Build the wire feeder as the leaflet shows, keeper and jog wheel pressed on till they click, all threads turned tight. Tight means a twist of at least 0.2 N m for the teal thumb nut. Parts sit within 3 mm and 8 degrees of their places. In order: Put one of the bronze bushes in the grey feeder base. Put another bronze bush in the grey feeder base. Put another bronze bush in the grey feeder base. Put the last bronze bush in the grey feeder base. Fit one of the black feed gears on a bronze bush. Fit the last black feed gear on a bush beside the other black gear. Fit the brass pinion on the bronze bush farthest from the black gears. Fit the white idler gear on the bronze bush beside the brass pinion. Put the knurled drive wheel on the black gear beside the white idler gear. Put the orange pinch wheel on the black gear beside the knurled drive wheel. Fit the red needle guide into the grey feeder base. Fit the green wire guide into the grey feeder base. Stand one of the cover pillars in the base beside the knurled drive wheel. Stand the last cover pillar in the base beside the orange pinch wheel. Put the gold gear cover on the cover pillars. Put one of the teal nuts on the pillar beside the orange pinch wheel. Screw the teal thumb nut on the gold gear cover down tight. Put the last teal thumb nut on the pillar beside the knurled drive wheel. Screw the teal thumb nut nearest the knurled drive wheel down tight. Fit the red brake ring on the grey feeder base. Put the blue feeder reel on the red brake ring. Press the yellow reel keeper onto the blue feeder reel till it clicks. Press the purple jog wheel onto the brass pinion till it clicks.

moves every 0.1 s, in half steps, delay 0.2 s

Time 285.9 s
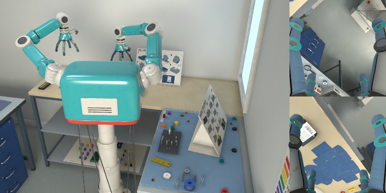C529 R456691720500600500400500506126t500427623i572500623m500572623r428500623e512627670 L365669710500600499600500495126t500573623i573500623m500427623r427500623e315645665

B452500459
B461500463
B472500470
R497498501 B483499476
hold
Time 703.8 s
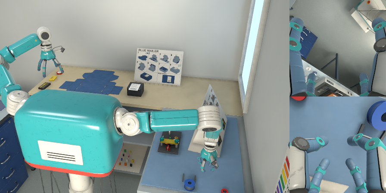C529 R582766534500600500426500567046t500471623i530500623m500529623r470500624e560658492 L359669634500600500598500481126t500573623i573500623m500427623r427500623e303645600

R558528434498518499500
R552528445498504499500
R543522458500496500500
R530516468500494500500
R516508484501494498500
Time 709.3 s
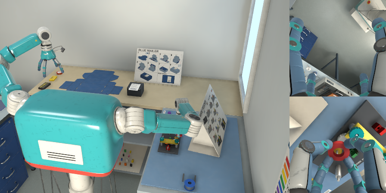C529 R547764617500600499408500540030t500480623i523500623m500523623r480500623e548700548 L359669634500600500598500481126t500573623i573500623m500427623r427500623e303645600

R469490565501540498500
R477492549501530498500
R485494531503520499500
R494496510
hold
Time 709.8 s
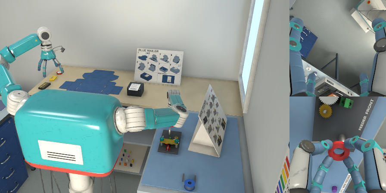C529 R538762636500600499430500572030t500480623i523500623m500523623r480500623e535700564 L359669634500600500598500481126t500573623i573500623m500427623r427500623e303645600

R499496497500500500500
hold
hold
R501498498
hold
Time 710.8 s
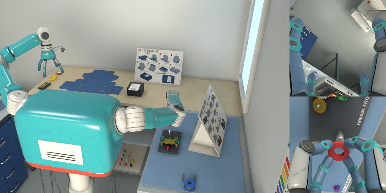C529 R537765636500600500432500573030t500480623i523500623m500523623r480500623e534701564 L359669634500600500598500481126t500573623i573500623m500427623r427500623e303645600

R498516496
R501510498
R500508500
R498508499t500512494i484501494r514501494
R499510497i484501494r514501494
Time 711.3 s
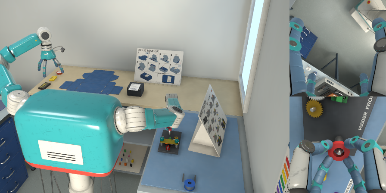C529 R537771636500600500432500573030t500480623i523500623m500523623r480500623e532703565 L359669634500600500598500481126t500573623i573500623m500427623r427500623e303645600

R499516497i484501494r514501494
R501520498i484501493r514501493
R501524498i484501493r514501493
R501524498i484501493m500483493r514501493
R501518498i484501493r514501494
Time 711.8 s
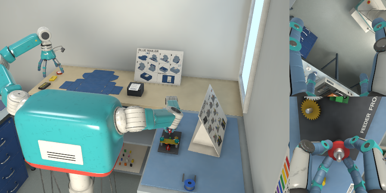C529 R536777636500600500432500573030t500480623i523500623m500523623r480500622e530705566 L359669634500600500598500481126t500573623i573500623m500427623r427500623e303645600

R501510498i484501493r514501494
R499504497i484501493r514501494
R499502497i484501493r514501494
Ri484502493r514501494
Ri484502493r514502494
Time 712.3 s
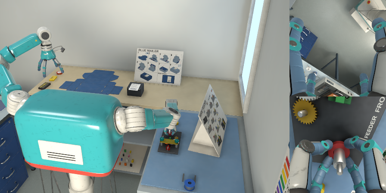C529 R536781636500600500432500573030t500480623i523500623m500523623r480500622e528706566 L359669634500600500598500481126t500573623i573500623m500427623r427500623e303645600

Ri485502493r514502493
Ri485502493r514502493
Rt500509496i488501495m500487495r511501495
Rt500503499i496500499m500495499r504500499
Rt500499500i501500500m500501500r499500500
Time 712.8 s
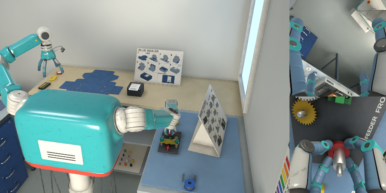C529 R536781636500600500432500573030t500480623i523500623m500523623r480500622e528707567 L359669634500600500598500481126t500573623i573500623m500427623r427500623e303645600

Rt500498500i502500500m500502500r498500500
Rt500497500i503500500m500503500r497500500
Rt500496500i504500500m500504500r496500500
Rt500488500i513500500m500513500r488500500
Rt500485500i519500499m500520499r485500500
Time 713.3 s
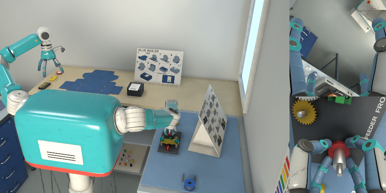C529 R536781636500600500432500573036t500477623i525500623m500526623r477500623e528707567 L359669634500600500598500481126t500573623i573500623m500427623r427500623e303645600

R500498500i519500499m500520499r487500500
Rt500493500m500516499
Ri502500500m500507499r496500500
Ri496500501m500496501r497500501
Ri494500501m500492501
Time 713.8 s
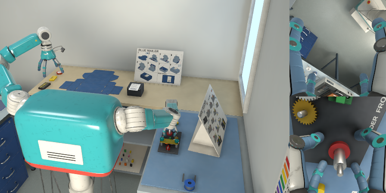C529 R536781636500600500432500573073t500461623i545500622m500547622r462500623e528706567 L359669634500600500598500481126t500573623i573500623m500427623r427500623e303645600

R499496497r497500501
R501494498i497500500r498500500
R501484498i499500500m500498500
R499472497r501500500
R500456484500498500500r501500500
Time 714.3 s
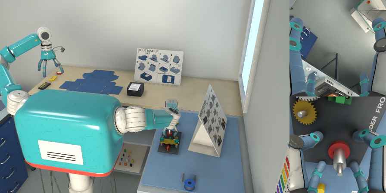C529 R537780636500600500432500573067t500460623i540500623m500541623r459500624e528706566 L359669634500600500598500481126t500573623i573500623m500427623r427500623e303645600

R506446465
R512450438500496500500
R516460415499494502500
R520470405499498502500e561498408
R521478403499502502500
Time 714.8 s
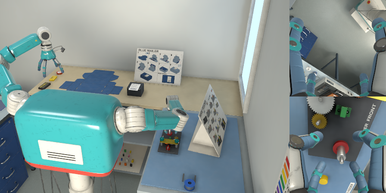C529 R539769626501600500430500571067t500460623i540500623m500540623r460500623e544703552 L359669634500600500598500481126t500573623i573500623m500427623r427500623e303645600

R523482403499508502500
R523484403499514502500
R523488403500516500500
R523490403500514500500
R522494402
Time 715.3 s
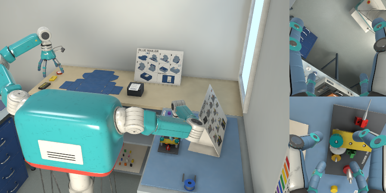C529 R545764600500600500435500576067t500460623i540500623m500540623r460500623e556699526 L359669634500600500598500481126t500573623i573500623m500427623r427500623e303645600

R518498404499498502500
R517500410499492502500
R514500423499488502500
R509500440500490500500
R506500457500492500500
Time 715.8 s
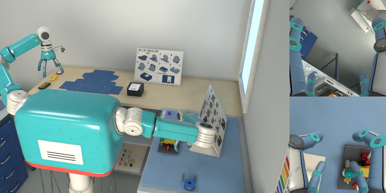C529 R551763574500600500436500577067t500460623i540500623m500540623r460500623e561687504 L359669634500600500598500481126t500573623i573500623m500427623r427500623e303645600

R502500476
hold
R500498500
hold
B499500500
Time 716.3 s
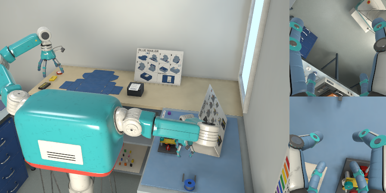C529 R552764567500600500432500573067t500460623i540500623m500540623r460500623e562682500 L359669634500600500598500481126t500573623i573500623m500427623r427500623e303645600

B490500498
B476500495
B465500492
B461500491
B465500490
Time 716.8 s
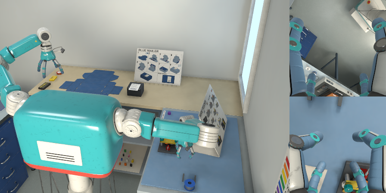C529 R551764560500600499433500574067t500460623i540500623m500540623r460500623e560682490 L358669628500600499598500480126t500573623i573500623m500427623r427500623e301645592

B478500492
hold
R503502511
hold
hold
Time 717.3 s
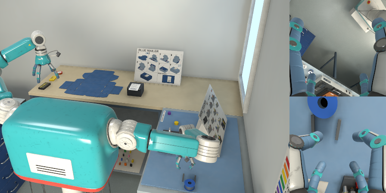C529 R549764545500600500434500575067t500460623i540500623m500540623r460500623e557683478 L358669617500600500598500478126t500573623i573500623m500427623r427500623e301645584

hold
hold
hold
hold
hold
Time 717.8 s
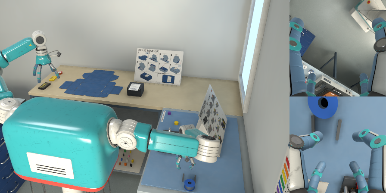C529 R549764544500600500434500575067t500460623i540500623m500540623r460500623e557683477 L358669616500600500597500478126t500573623i573500623m500427623r427500623e301645584

hold
R502498492500494500500 B500500500
R503498486500488500500
R504500475500482500500
R507502465500478500500
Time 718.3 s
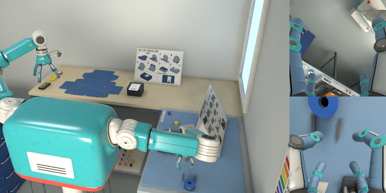C529 R550764543500600500431500572067t500460623i540500623m500540623r460500623e557681476 L358669617500600500597500478126t500573623i573500623m500427623r427500623e301645584

R508508452500476500500
R508514443500474500500
R507520445500474500500
R505522453502476501500
R504518463502482501500
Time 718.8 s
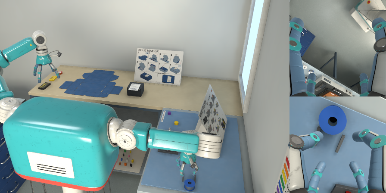C529 R551767531500600500417500556067t500460623i540500623m500540623r460500623e557672471 L358669616500600500597500478126t500573623i573500623m500427623r427500623e301645584

R502512474500488500500
R502506488
hold
hold
hold
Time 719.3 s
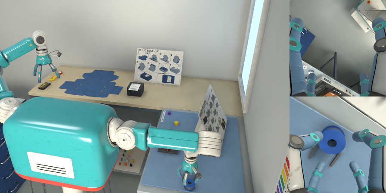C529 R552771524500600500411500546067t500460623i540500623m500540623r460500623e556670469 L358669616500600500597500478126t500573623i573500623m500427623r427500623e301645584

R507506504t500503499i497500499m500497499r504500499
R516518508t500507498i491500498m500491498r510500498
R514530508500498500500t500503500i497500500m500497500r503500500
R508536502t500499501i501500501m500501501r498500501
R504532500r496500501
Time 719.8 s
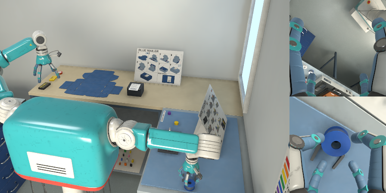C529 R555775526500600500411500546057t500465622i534500622m500535622r466500622e556676469 L358669616500600500597500478126t500573623i573500623m500427623r427500623e301645584

R501522498
R498514499t500499500
R500508500i501500500
R500504500
hold
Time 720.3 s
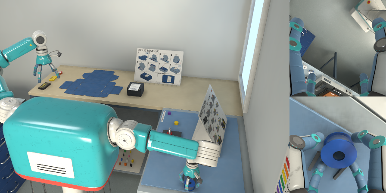C529 R555782526500600500411500545063t500462623i538500623m500538623r462500623e556683469 L358669616500600500597500478126t500573623i573500623m500427623r427500623e301645584

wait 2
Rt500509500i491500500m500492500r509500500
Rt500512500i488500500m500488500r512500500
Rt500512500i488500500m500488500r512500500
Rt500504499i495500499m500495499r505500499
Rt500505498i491500497m500492497r507500497
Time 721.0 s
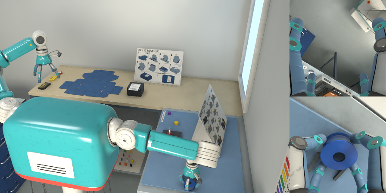C529 R555782526500600500411500545046t500471623i531500624m500530623r470500623e555683469 L358669616500600500597500478126t500573623i573500623m500427623r427500623e301645584

Rt500509496i486500494m500487494r512500495
R500494500t500510496i485500494m500486494r513500495
R500486500i484500494m500486495
R494478503500498500500
R480474512500492500500
R464470526500486500500
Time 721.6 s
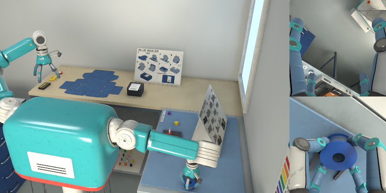C529 R555781526500600500411500545042t500473623i529500623m500528622r474500622e556682469 L358669616500600500597500478126t500573623i573500623m500427623r427500623e301645584

R449466536500482500500
R440466540
R433466541500506500500
R437468537500520500500
R448474529500528500500
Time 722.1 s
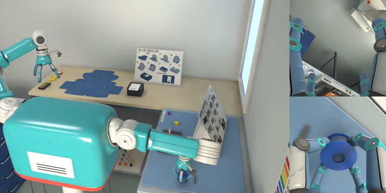C529 R543773535500600500407500536042t500473623i529500623m500528622r474500622e556684474 L358669616500600500597500478126t500573623i573500623m500427623r427500623e301645584

R447476526500528500500
R438470531500522500500
R437468530499508502500
R447470524500492500500
R459476517502484501500
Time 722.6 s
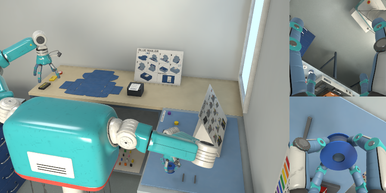C529 R525765545500600500417500555042t500473623i529500623m500528622r474500622e555694481 L358669616500600500597500478126t500573623i573500623m500427623r427500623e301645584

R474482511502482501500
R486490506500488500500
hold
R498496499
hold
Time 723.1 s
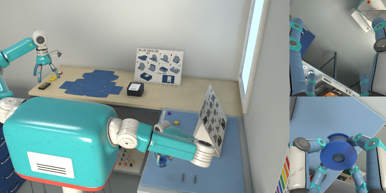C529 R518762548500600500411500546042t500473623i529500623m500528622r474500622e555697486 L358669616500600500597500478126t500573623i573500623m500427623r427500623e301645584

hold
B502500500
B509500499
B519500499
B529500498
B538500497
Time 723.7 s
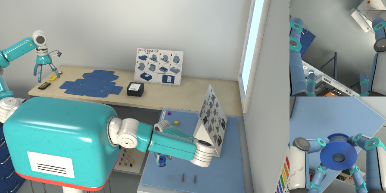C529 R519762550500600501411500546042t500473623i529500623m500528622r474500622e556696490 L358668618500600500597500478126t500573623i573500623m500427623r427500623e302645588

B546500496
B554499494
B559499494
B564499496
B566499497
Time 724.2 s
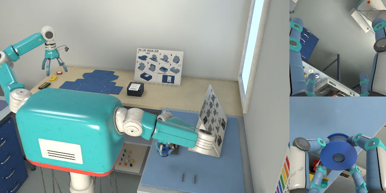C529 R525762573500600500412500547042t500473623i529500623m500528622r474500622e562696514 L366668644500600500597500477126t500573623i573500623m500427623r427500623e309645616

B566499497
B565499498
B564499499
B560499500
B553499500
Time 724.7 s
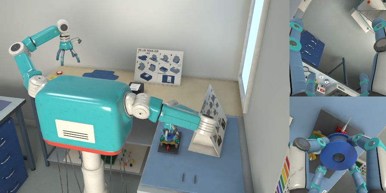C529 R535762606500600500413500549042t500473623i529500623m500528622r474500622e570696546 L377669680500600500597500475126t500573623i573500623m500427623r427500623e320645653

B546499500
B538499501
B528499502
B519499503
hold
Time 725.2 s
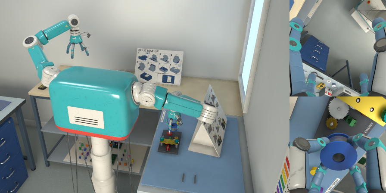C529 R542762630500600500413500550042t500473623i529500623m500528622r474500622e576696567 L385669706500600499596500474126t500573623i573500623m500427623r427500623e327645676

hold
hold
hold
hold
R489490508500496500500 B500500500
